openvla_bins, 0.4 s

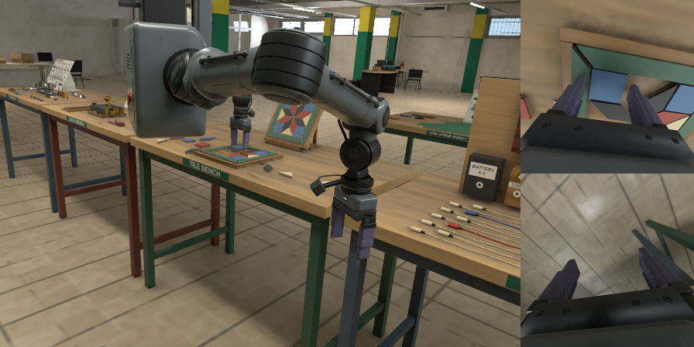R 199 153 897, -5 95 30, -36 -29 88, 94. L -94 -135 1843, -5 95 30, 71 24 -66, 67. Base. Camera 460, 5 -95 -30

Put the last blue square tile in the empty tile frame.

128 128 128 128 128 128 255 123 118 128 128 128 128 183 128 128 128
